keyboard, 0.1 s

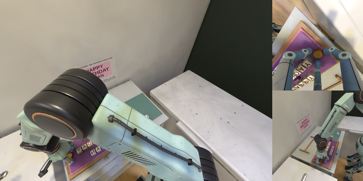R -356 670 153, 0 100 1, -75 -1 66, 37, tips 0 -27 147, 23 13 146, -23 13 146. Base. Camera 1544, 0 73 68, 100 0 0

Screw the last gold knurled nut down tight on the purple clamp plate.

> q12 x7 thumb 0 -3 0 index 3 2 0 middle -4 2 0
